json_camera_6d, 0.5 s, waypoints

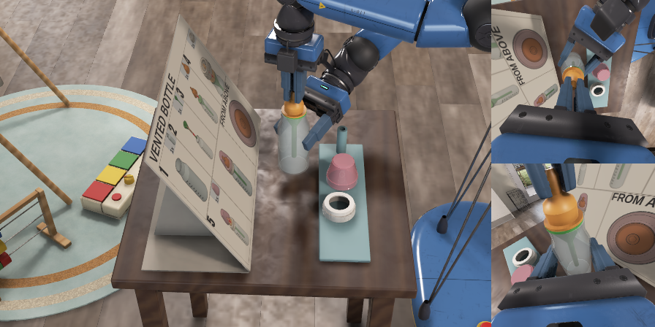R 95 -56 1428, -62 74 -26, -74 -43 51, 60. L 89 -130 1357, 4 73 68, 93 23 -30, 10. Camera 1011, -4 -73 -68
{"right": {"position": [0.095, -0.056, 1.428], "rotation": [-0.266, -0.509, -0.819, -0.742, -0.434, 0.511], "gripper": 0.060}, "left": {"position": [0.089, -0.130, 1.357], "rotation": [0.376, -0.643, 0.667, 0.926, 0.227, -0.303], "gripper": 0.010}}

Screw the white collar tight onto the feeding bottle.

{"right": {"position": [0.095, -0.056, 1.428], "rotation": [-0.266, -0.508, -0.819, -0.742, -0.435, 0.510], "gripper": 0.051}, "left": {"position": [0.089, -0.130, 1.358], "rotation": [0.376, -0.644, 0.666, 0.926, 0.227, -0.303], "gripper": 0.032}}
